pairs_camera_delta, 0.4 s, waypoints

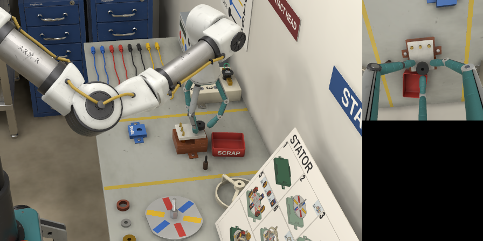R 48 9 1565, -4 79 61, 41 -54 73, 37, tips 0 -25 199, 22 13 200, -21 13 199. Base. Camera 1018, 4 -80 -60

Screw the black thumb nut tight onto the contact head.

position x=+0 y=+1 z=+0 rotation rx=+0.5 ry=-9.6 rz=-7.2 grip=+1 thumb thumb_x=+0 thumb_y=-1 thumb_z=+0 index index_x=+0 index_y=+0 index_z=+0 middle middle_x=+0 middle_y=-1 middle_z=+0 | base forward=+0 left=+0 turn_left=+0.0
